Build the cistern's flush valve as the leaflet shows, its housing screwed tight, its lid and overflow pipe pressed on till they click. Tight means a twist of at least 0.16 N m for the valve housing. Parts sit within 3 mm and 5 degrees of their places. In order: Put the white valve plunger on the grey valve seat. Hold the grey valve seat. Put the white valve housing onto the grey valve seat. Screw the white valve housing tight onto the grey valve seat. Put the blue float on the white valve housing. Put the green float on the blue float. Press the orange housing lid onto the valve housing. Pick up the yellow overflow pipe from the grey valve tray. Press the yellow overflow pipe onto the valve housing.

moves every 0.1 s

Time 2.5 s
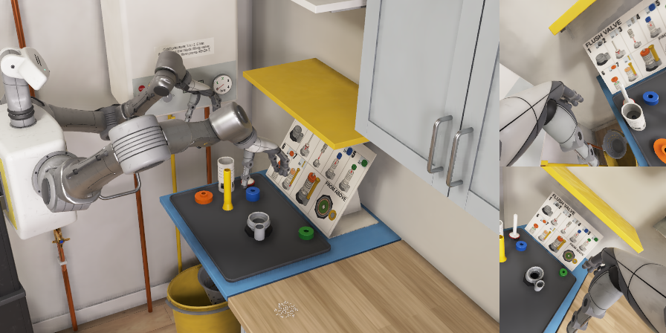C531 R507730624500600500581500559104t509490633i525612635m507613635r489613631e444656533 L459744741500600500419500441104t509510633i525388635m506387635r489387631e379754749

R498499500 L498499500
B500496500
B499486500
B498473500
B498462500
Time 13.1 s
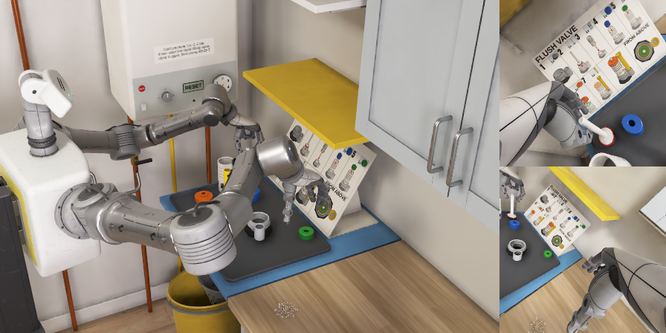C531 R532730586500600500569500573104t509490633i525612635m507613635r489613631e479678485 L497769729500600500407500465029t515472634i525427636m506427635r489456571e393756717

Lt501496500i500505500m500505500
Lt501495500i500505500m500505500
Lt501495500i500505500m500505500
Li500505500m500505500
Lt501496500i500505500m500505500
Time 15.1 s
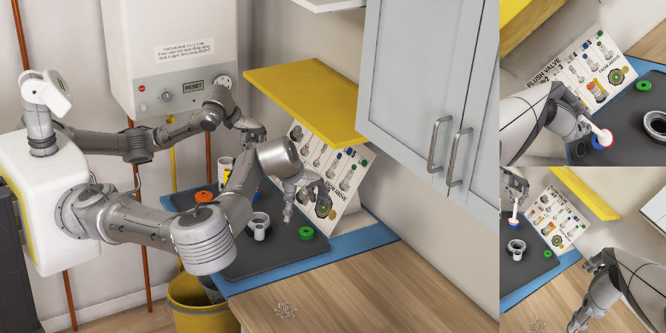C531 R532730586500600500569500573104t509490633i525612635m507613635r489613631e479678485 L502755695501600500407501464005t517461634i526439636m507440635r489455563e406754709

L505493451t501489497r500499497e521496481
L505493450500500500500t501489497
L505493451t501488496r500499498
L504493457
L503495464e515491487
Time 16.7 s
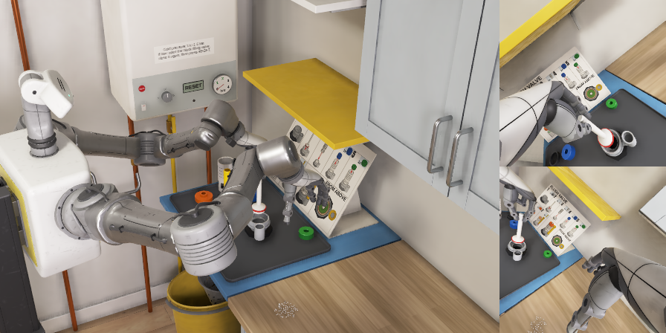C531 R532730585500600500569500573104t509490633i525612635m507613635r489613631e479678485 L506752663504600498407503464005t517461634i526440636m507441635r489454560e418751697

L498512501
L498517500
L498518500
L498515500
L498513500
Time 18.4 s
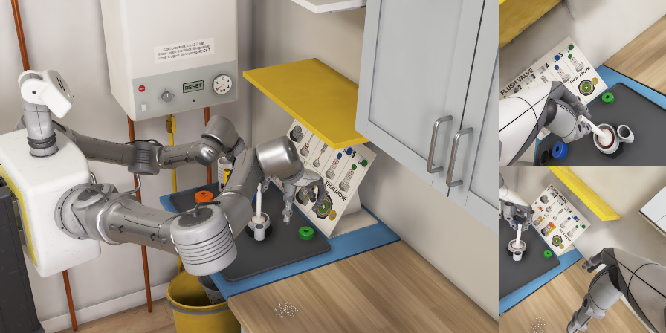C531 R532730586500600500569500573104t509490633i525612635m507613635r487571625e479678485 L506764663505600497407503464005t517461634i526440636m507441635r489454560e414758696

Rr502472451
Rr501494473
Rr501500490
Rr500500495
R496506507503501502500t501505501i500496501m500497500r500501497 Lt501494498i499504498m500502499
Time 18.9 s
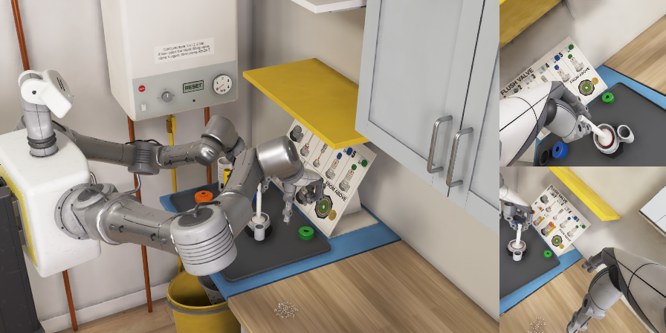C531 R532730586500600500569500573104t509490633i526612635m507613635r489543572e479678485 L506764663505600497407503464005t517461634i526440636m507441635r489454560e414758696

R492520519509504506500t501509501i500493501m500493500 L498498500t500501500i500501500m500501500
R490531527512505509500t502511500i500490500m500490500 L499497500i500499500m500499500
R489534529513505510500t502510500i500490500m500489500 L499497500m500499500
R489534530514506510500t502509500i500491499m500489500 L499497500t500500499i500499500m500498500
R489534529515506509500t502510500i500491500m500489500 L498497500t500501500i500499500
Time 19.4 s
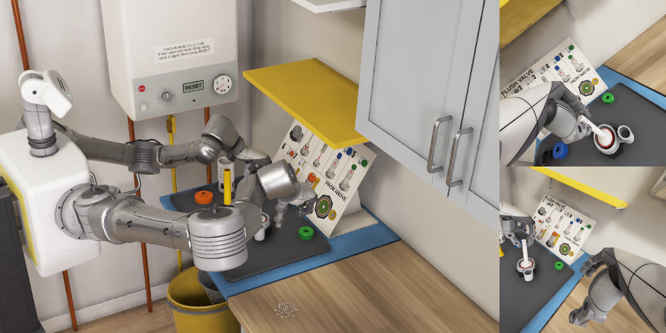C531 R527745600485597520575498566078t511504634i526598636m506599635r489544572e485681490 L506763663504600497407503464008t516463634i526438636m507439635r489454560e414758696

R489534529515506509500t502510500i500490500m500489500 L498497500t499505500i500495500m500494500r500500501
R488535529514506510500t500505500i500498500m500498500r500500499 L498497500t499508500i499490499m500490500r500502505
R488535529514506510500t501517499i499492500m500492499r500500497 L498488500t500502500i499496500m500496500
R488535530514506510500t500501500i500499500m500498500r500499500 L499473501t500503500i500496500m500496500r500501506
R487536529515506510500t500505500i500496500m500496500r500500501 L494473511500501500500t499504500i500496500m500496500r500501506
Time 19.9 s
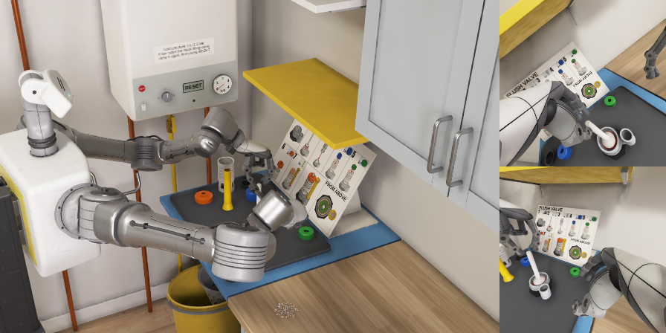C531 R520766619471583548583497556052t513519634i525588636m506587635r489543570e495695497 L506756664505600497407503465022t515469634i526431636m507431635r489456566e416755696

R487536529515506510500t499494500i500500499m500500501 L485490529500504500500t499508500i500492500m500492500r500501505e486495522
R488536530515506510500i500499500 L479505543500505501500t498511500i500490500m500490500r500501504
R487536532515506509500 L478509548500506501500t498511500i500489500m500489500
R488533529512506508500 L478509548501506501500t498511500i500489500m500489500
R489526525509504506500t500499500e497556515 L478509546501505501500t498511500i500489500m500489500
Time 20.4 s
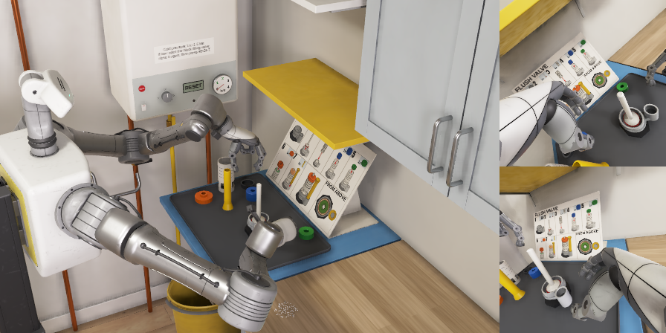C531 R514784635464564568588500547056t513515634i525587636m506587636r489543572e498731503 L495759687503600498403502474053t513484634i526415636m507415635r489457571e402756710

R490518521507503504500 L478509545501505501500t498511500i500489500m500489500
R492511515504502502500 L479509546501506501500t498510500i500490500m500490500
R495506509502501501500 L479509547500506501500t499505500
R497503504 L478510547500506501500
R498501501 L479509543501505501500
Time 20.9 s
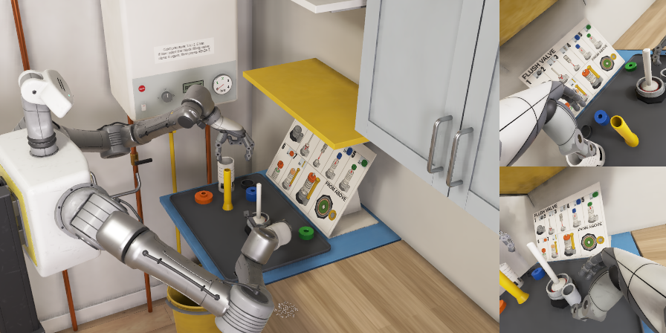C531 R511789641463559572589500545057t513514634i525587636m506587636r489543572e497744507 L484765712501600499401501485075t511494634i526404636m507404635r489457571e384757721

L482507537501504501500
L487505528500503500500
L491504518500502500500
L494501511
R499499500 L496500505
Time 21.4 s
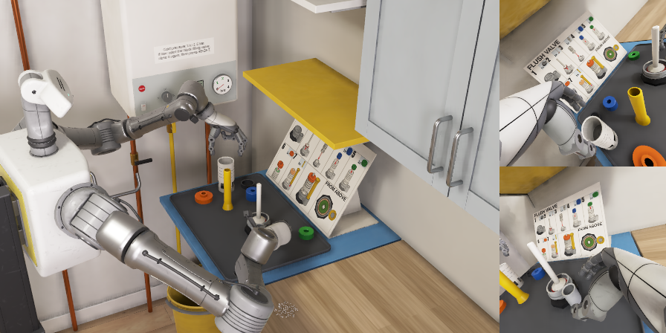C531 R511789641463559572589500545057t513514634i525587636m506587636r489543572e497744507 L479767723500600499401500489075t511494634i526404636m507404635r489457571e375756726

L498500502
L499500500500501500500
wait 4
R499499499
hold
hold
hold
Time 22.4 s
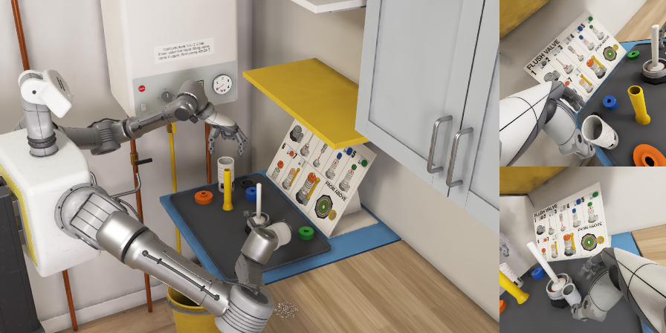C531 R511788641463559572589500545057t513514634i525587636m506587636r489543572e497744507 L479767724500600499400500490075t511494634i526404636m507404635r489457571e375756726

R496503506 L498510500
R493506512500501500500 L498520500501500500500
R492507515 L499523500
R492506514t500502501i500498500m500498500 L499519500m500502500
R494504509t501505501i500495500m500494500 L498513500t501497500i500503500m500505500
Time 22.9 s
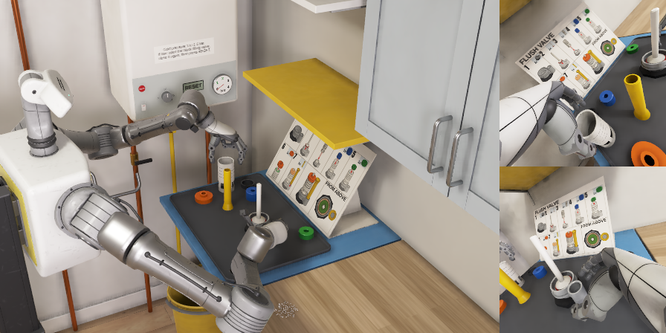C531 R508792647464559572589500545056t513514634i525587636m506587636r489543572e497749512 L479776724500600500400500490074t511494634i526404636m507404635r489457571e373761724

R496501505t501509500i500492500m500491500 L499506499t501494500i500507500m500509500
Rt502511500i500490500m500489500 L499501499t502491500i500510500m500510500
Rt502511500i500489500m500489500 Lt502491500i500510500m500511500
Rt502510500m500494500 Lt502491500i500510500m500505500
Rt500499500i500494500m500494500 Lt500497500i500505500m500504500
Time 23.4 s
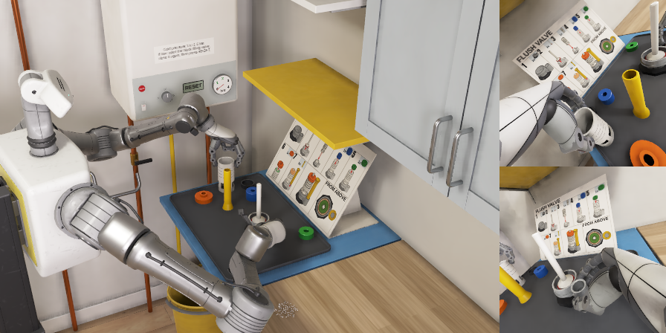C531 R508792648464559572590500545029t515527635i525573636m506573636r489543572e497750513 L479778724500600500400500490052t513485634i526416636m507417636r489457571e372762724

Rt500503499i500498499m500497499 L499496499t500501500i500501500m500502500
Rt501509497i500496498m500494497r500500498 L501480495t500494499i500503499m500505499r500500499
Rt502517496i499494498m500493497r500500497 L504462490t501486498i499506499m500507498r500500497
R499499499t501518495i499494498m500493497r500500497 L507455482t501482497i499508498m499508497
Rt501517496i499493499m500492497r500500497 L509456476t501484498r500500497
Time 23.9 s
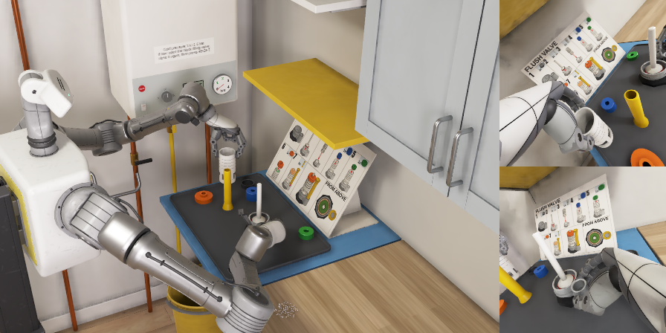C531 R508792648464559572589500545026t515529634i525570635m507572635r489544569e497750513 L481765720500600500400500490049t513484634i525418635m507418635r489457568e378756725

Rt501516496m500491497r500500497 L510458473t501482497i499510498m500510498r500500497
Rt501516496r500500497 L511459473t501482497m500510498r500500497
Rt501516496i499493498r500500497 L511459474t501482497r500499497
Rt501516496r500501497 L510458474t501482497r500499497
Rt501516496r500501497 L510459473t501482497r500499497
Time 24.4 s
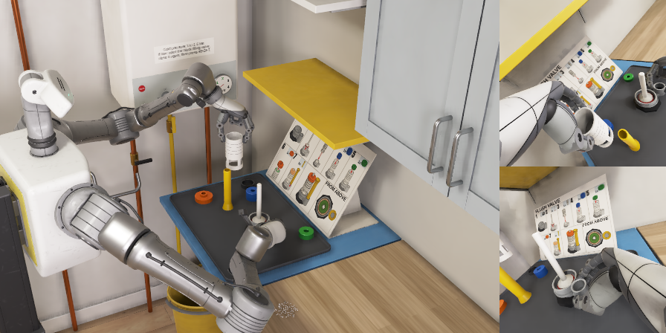C531 R508792648464559572589500545026t515529634i525570635m507571635r489544564e497751513 L487743705500600500401500490049t513484634i525419635m507419635r489456564e393743723

Rt501516496r500501497 L511462472t501482497r500499497
Rt501516496 L512468470t501482497
Rt501516496r500501498 L513475468t501482497r500499498
Rt501516496 L514484465t501482497r500498499
Rt501516496r500502499 L515492462t500482497
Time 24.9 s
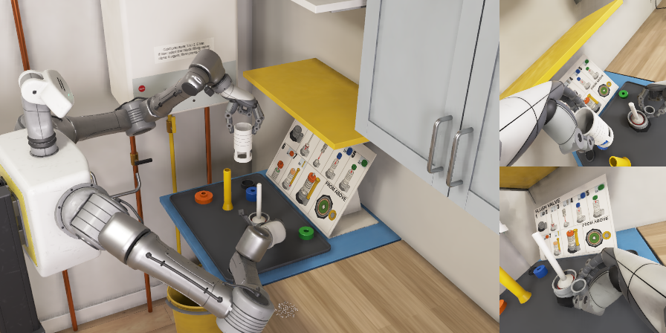C531 R508792648464559572589500545026t515529634i525570635m507571635r489545561e497751513 L495728688500600500401500490049t513484634i525419635m507419635r489454560e408732717

Rt501516496 L517500458t500482497
Rt501516496 L517505458t500482497
Rt501516496 L515506462t500482497
Rt501516496 L512505468t500482497
Rt501516496 L508503477t500482497
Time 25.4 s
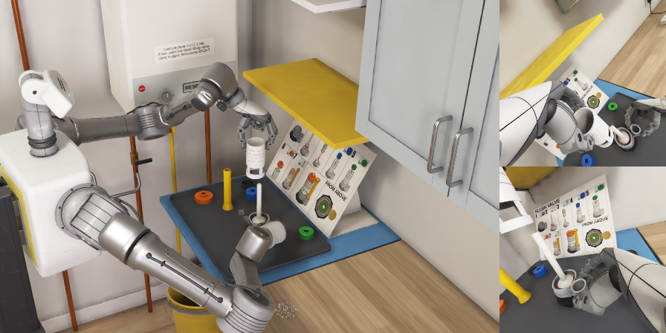C531 R508792648464559572589500545026t515529634i525570635m507571635r489547560e497750513 L505730667500600500400500490049t513484634i525419635m507419635r489453560e420731705

Rt501516496 L505503486500498499500t500482497
Rt501516496 L502509493500492499500t500482497
Rt501516496 L499515497500484499500t500482497
Rt501516496 L498516499499478500500t500482497e503502495
Rt501517496 L498514500500474500500t500482497e503486501
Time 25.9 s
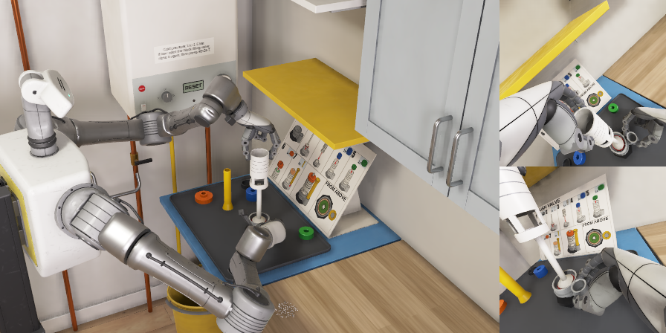C531 R508792648464559572589500545026t515529634i525570635m507571635r489547560e497750513 L507736663500600500405500469049t513484634i525419635m507419635r489453560e423734701

Rt501517496 L498512501500471500500t500482497e504474504
Rt501517496 L498512500500471500500t500482497e506471501
Rt501517496 L498512500500471500500t500482497e507472497
Rt501516496 L498512500500471500500t500482497e509471493
Rt501517495 L498512500500472500500t499482497e510471490
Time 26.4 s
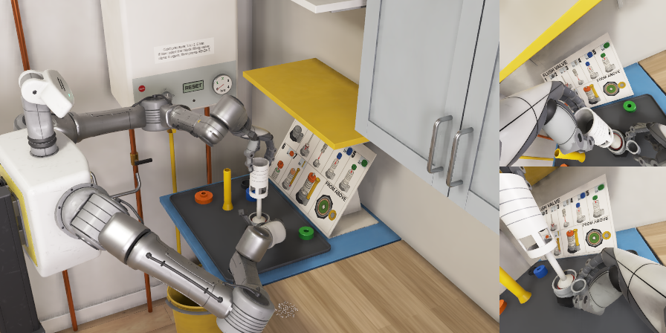C531 R508792648464559572589500545026t515529634i525570635m507571635r489547560e497750513 L507743663500600500431500427049t513484634i525419635m507419635r489453560e426719701

Rt501517495 L499511501500472500500t499482497e512472486
Rt501517495e501500502 L498511501500471500500t499482497e512472483
Rt501516496m499491497 L498511500500471500500t499482497e512472480
Rt501516496 L498511500500472500500t499482497e512474478
Rt501516496 L498512500500472500500t499482497e512475475
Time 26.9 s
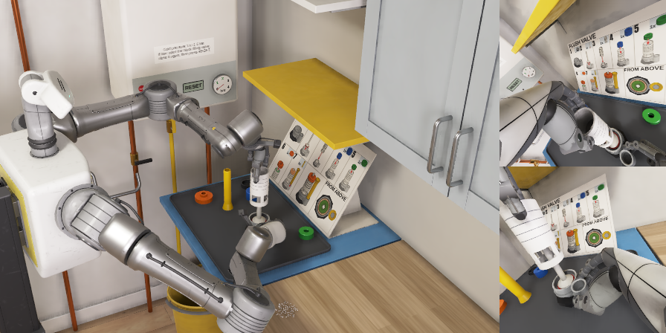C531 R508792648464559572589500545025t515529634i525570635m507571635r489547560e497750513 L506752663500600500484500401049t513484634i525419635m507419635r489453560e431704692

Rt501516496 L498511501500471500500t499482497e513478472
Rt501516496 L498511500500471500500t499482497e512481470
Rt501516496 L498511500500471500500t499482497e511482468
Rt501516496 L498511500500473500500t499482497e511487467
Rt501516496 L498511500500480500500t499482497e509492472
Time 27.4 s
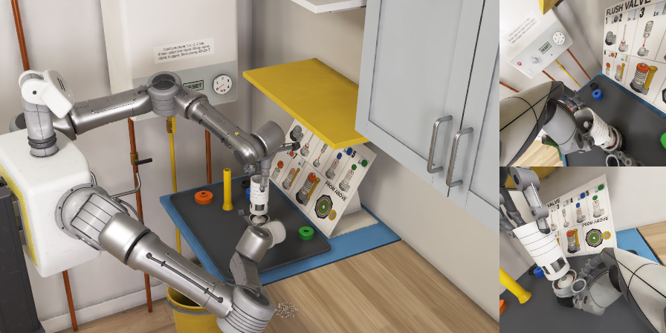C531 R508792648464559572589500545025t515529634i525570635m506571635r489547560e497750514 L506759663500600500538500408049t513484634i525419635m507419635r489453560e437693677

Rt501516496 L498511501500487500500t499482497e506498480
Rt501516496 L498508501500493500500t499482497e505501486
Rt501516496 L498504500500496500500t499482497e504502489
Rt501516496 L498501500t499482497e503500491
Rt501516496 L498500500t499482497i500509499e502498492
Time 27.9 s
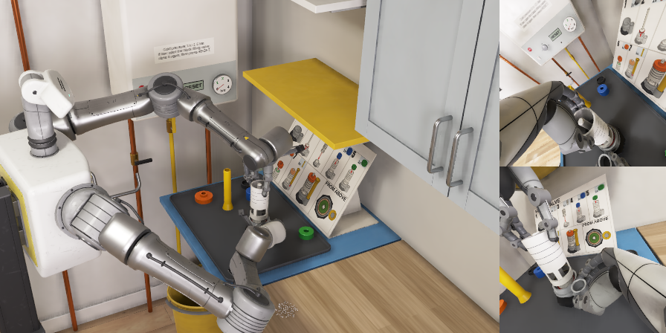C531 R508792648464559572589500545025t515529634i525570635m506571635r489547560e497750514 L506763663500600500551500414049t513484634i525419635m507419635r489453560e439691671

Rt501516496 L498499500500500500500t498482497
Rt501516496 L498499500t498482497
Rt501516496 Lt498482497i499509499
Rt501516496 Lt498482497
Rt501516496 L498499500500500499500t499479496i498510498m500511497
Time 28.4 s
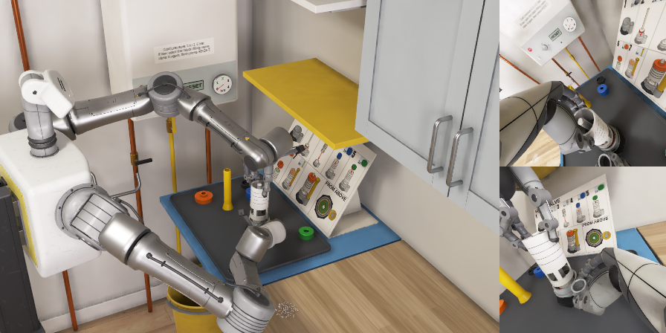C531 R508792648464559572589500545026t515529634i525570635m506571635r489547560e497750514 L507763663499600500551500414049t513484634i526419636m507419635r489453560e439691670

Rt501516496 L497500500501500498500t499478496m500512497
Rt501516496 L496501499502500497500t499477496i499511498e500496497
Rt500516496 L496503499t499477496e501495493
Rt500516496 L497504499t499477496e502498492
Rt500516496 L498506500500500500500t499477496
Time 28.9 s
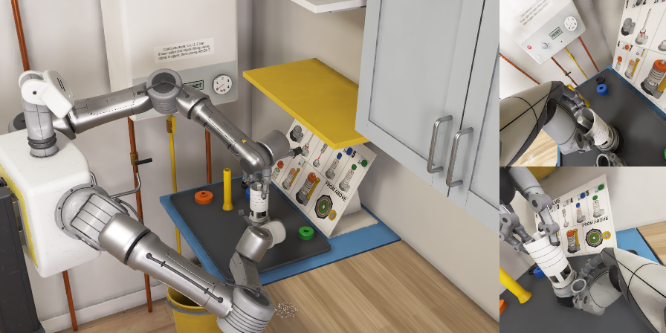C531 R508792648464559572589500545025t515529634i525570635m506571635r489547560e497750514 L506765663502600502551500414048t513484634i526419635m507419635r489453560e439688669

Rt500516496 L499507501t499477496
Rt500516496 L498506500t499477496
Rt500517496 L498503500t499477496
Rt500516496 Lt499477496
Rt500516495 Lt499477496
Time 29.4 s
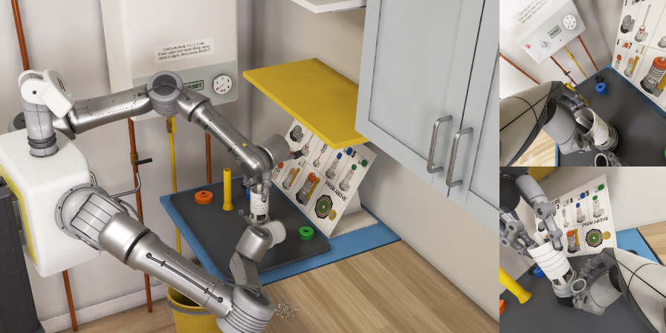C531 R508792648464559572589500545025t515529634i525570635m506571635r489547560e497750514 L506768663502600502551501414048t513484634i526420635m507420635r489453560e439689669

Rt500516495 Lt499477496
Rt500516495 Lt499477496
Rt500516496 L498501501500501500500t499483497i499508499m500509498
Rt500516496 L498501501500508500500t500494500i500503500m500503500
Rt500516496 L498502501500518500500t500501500i500499500m500499500
Rt500516496 L498502501500532500500
Rt500516496 L499502501500544500500t500499500
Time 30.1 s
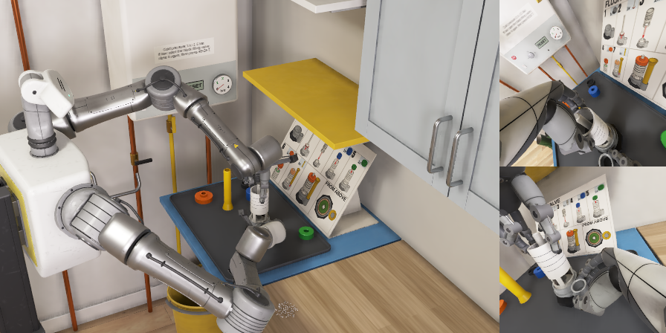C531 R508792648464559572590500545026t515529634i525570635m506571635r489547560e497750514 L506768663503600502526501404052t513486634i526418635m507418635r489453560e437686674

Rt500516496 L498500501500549499500i500501500e482482533
Rt500516496 L498499501500549499500t501494500i499502500m500502500r500503511
Rt500517496 L497499501500549500500t501488499i499505499m499505499r500503509
Rt500516496 L498499501499549500500t501482498i499508499m499508498r500501504e476495540
Rt500516496 L498500501499549500500t501484498r500500497
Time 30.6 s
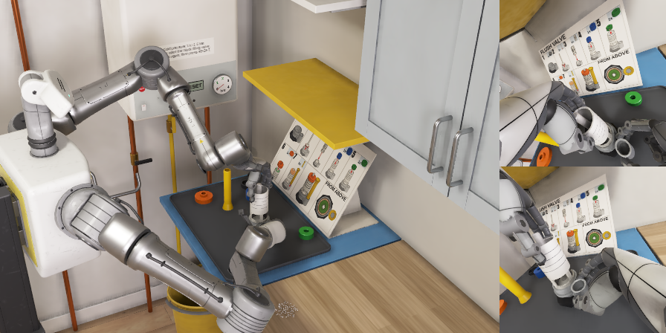C531 R508792648464559572590500545026t515528634i525570635m506571635r489547560e497750514 L507769663503600500440501420050t513485634i526419635m506419635r489456569e425679693

Rt500516496 L498499501499550500500t501487498i499507499m500506498e474503538
Rt500517496 L498499501499550499500t500490499i499505499m500504499r500499497
Rt500517496 L498500501499547499500t500493499i499503499m500503499r500499498e478504528
Rt500517496 L498499501499537500500t500498500i500501500m500501500r500500501
Rt500517495 L499499501499525500500t500501500i501500500m500501500
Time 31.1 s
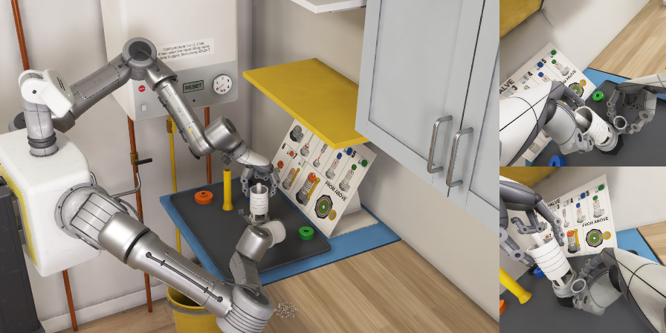C531 R508792648464559572590500545026t515528634i525570635m506571635r489547560e497750513 L507769663501600498400501493050t513484634i526418635m506418635r489455564e414679708

Rt500517495 L499499501499513499500m500499500
Rt500516495 L498499501499505499500t500501500i500499500
Rt499516496 L498499501499501500500t500501500m500499500
Rt499516496 Lt500503500i499497500m500497500
Rt499516496 Lt499506500i499492500m500492500r500500502
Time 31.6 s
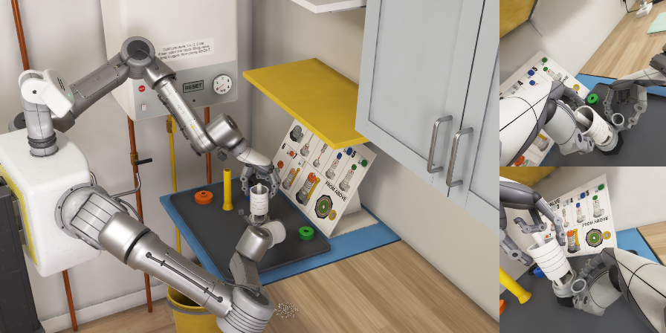C531 R508792648464559572590500545026t515528634i525570635m506571635r489547560e497750513 L507769663501600497400501505054t513486634i526416635m506417635r489456566e412679709

Rt499517496 Lt499505500i499491500m500492500r500501503
Rt499517496 L498499500t500502500i500495500r500501504
Rt499516496
Rt499516495i499494498 L499497499501493500500r500500502
Rt499516495 L499496499503484501500
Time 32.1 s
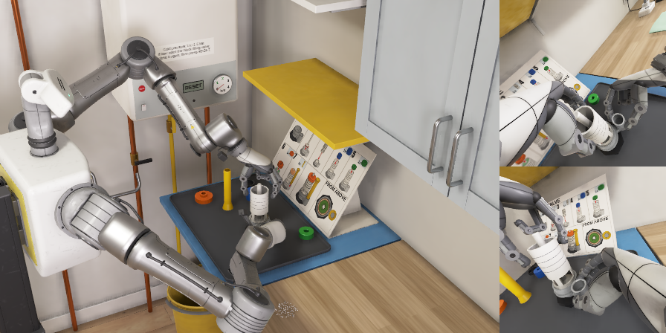C531 R508792648464559572589500545026t515528634i525570635m506571635r489547560e497750513 L507768663501600498400501501066t512490634i526408635m506408635r489457570e413679709

Rt499516496 L499496499502471501500r500500501e514497483
Rt499516496 L499498499501458500500e520497475
Rt499516496 L498499500501452500500
Rt499516496 L498499500501450500500e527499462
Rt499516496 L498499500501450500500
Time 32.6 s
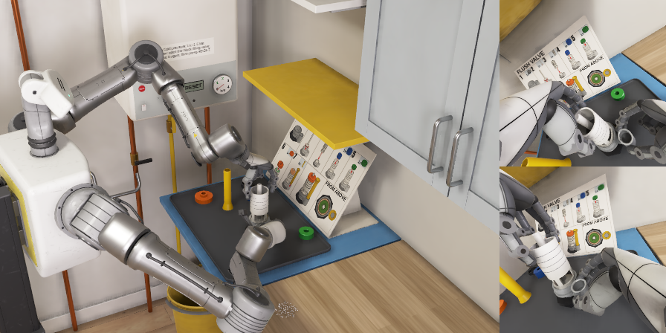C531 R508792648464559572590500545026t515528634i525570635m506571635r489547560e497750513 L507768664501600499427500432066t512490634i526408635m506408635r489457571e423677696

Rt499516496 L498498499501451501500e527505457
Rt499516496 L497499500501451501500
Rt499516496 L497499499501450501500
Rt499516496 L497499499501450501500e523522460
Rt499516496 L498499499501451501500t500499500i500501500m500501500
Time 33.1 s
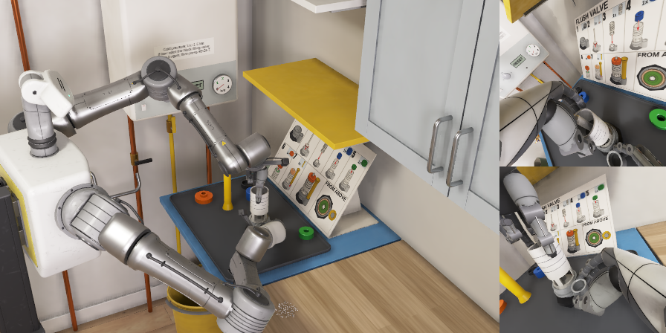C531 R508792648464559572590500545026t515528634i525570635m506571635r489547560e497750514 L507768663501600499511499401066t512490634i526408635m506408635r489457571e435683676

Rt499516496 L498499499501460501500t501496500i500505500m500505500
Rt499516496 L497500499500472501500t501495500
Rt499516496 L497500500500485500500i500505500m500505500
Rt499516496 L497501501t501496500i500505500m500505500
Rt499516496 L498501501501507500500t500494500i500503500m500503500e501499497
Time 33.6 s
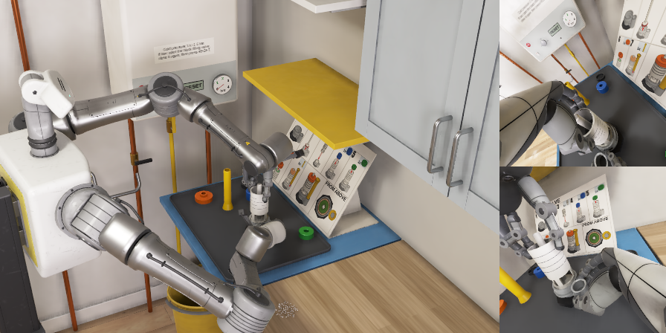C531 R508792648464559572590500545026t515528634i525570635m506571635r489547560e497750514 L506768663501600499554499416057t513486634i526414635m506414635r489457571e439690668

Rt499516496 L499502500501517500500t501481497i499508499m500508498r500499497
Rt499516496 L498501500500530500500t503467493i498514498m500513496r500500497
Rt498516496 L498500502500541500500t502470493r500500497
R499499500500500500500t498516496 L498500502500547500500t502472494i499514498m500515497r500500497e484481530
R499500500t498516496 L498500502500549500500t501476495i499511498m500512497r500500497
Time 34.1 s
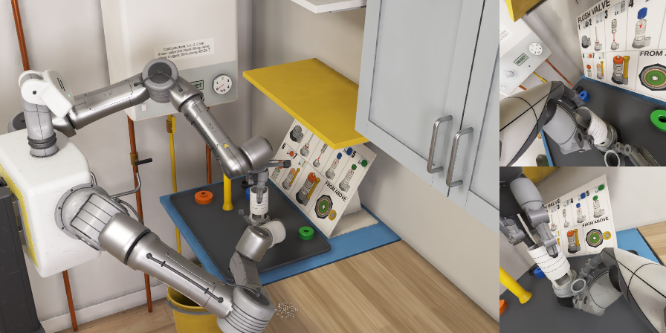C531 R508792648464559572589500545026t515529634i525570635m506571635r489547560e497750514 L507769663500600500496500400048t513482634i525419635m506417635r489456567e434681678

Rt498516496 L498500501500550500500t501481497i499508499m500509498r500500497
Rt498516496 L498500501499550499500t500486498i499505499m500506499r500499497e478492538
Rt498516496 L498500501499550499500t500490499i500503500m500504499r500499497
Rt498516496 L498500501500549500500t500492500i500501500m500503500r500499497
Rt498516496 L498500501500549500500t500494500i500501500m500502500r500499498e476505536
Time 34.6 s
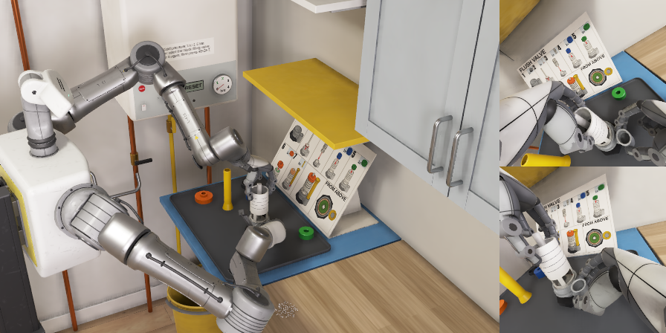C531 R508792648464559572589500545026t515529634i525570635m506571635r489547560e497751514 L507769663500600501418500443050t513484634i526418635m506417635r489455563e422677697

Rt498516496 L498500501499549499500t500495500i499501500r500499500
Rt498516496 L498500502498540499500t500498500i500501500m500501500r500500501e483504522
Rt498516496 L498500502499528499500t500500499i500501500m500500499
Rt498516496 L499500501499516499500i500499500
Rt498516496 Lt500501500m500499500
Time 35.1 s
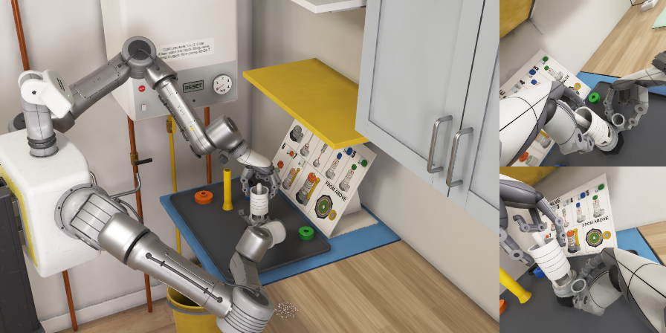C531 R508792648464559572589500545026t515529634i525570635m506571635r489547560e497751513 L507769663501600501400501503052t513485634i526417636m506417635r489455563e414678707

Rt498516496 Li500499500m500498500
Rt498516496i500494499 Lt500502500i500498500m500497500
Rt498516496 Lt499505500i500493500m500494500r500501502
Rt498516496 Lt499506500i500492500m500493500r500501505
Rt498516495m500491496 Lt499503500r500501506
